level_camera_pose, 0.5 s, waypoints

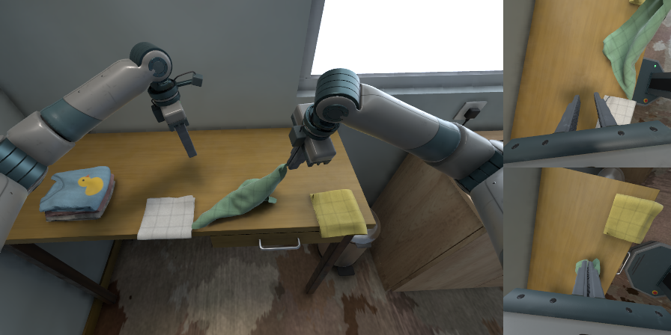R 110 482 434, -13 95 27, 22 29 -93, 2. L -181 509 517, 14 99 -2, 41 -7 -91, 34. Base. Head -3 49. Camera 1488, 0 75 66, 100 0 0
R527621358487595527522529407002 L455627379514599498541493409034 B500500500 E500500

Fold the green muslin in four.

R531623351490597521517522404005 L459627380507600500503500400034
